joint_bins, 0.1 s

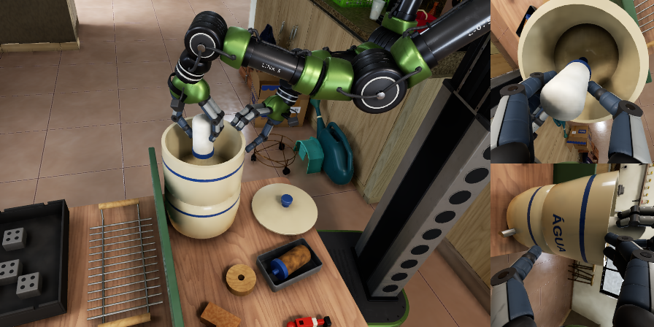R joints -29 -1 97 2 -73 -6, 547 58 246, 73 51 -45, 37 26 89, 95, tips 0 -57 146, 12 56 146, -12 56 146. L joints -9 34 70 5 -80 168, 660 129 304, -26 10 -96, 90 -34 -28, 42, tips 0 29 144, 12 -30 146, -12 -30 146. Torso joints 845. Base. Camera 640 787 806, -11 -74 -67, -99 5 10

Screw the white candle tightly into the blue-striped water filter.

128 128 128 128 128 128 163 128 128 128 128 128 128 128 128 128 128 128 123 128 133 128 55 128 128 128 128 128 128 128 128 128 128 128 128 128
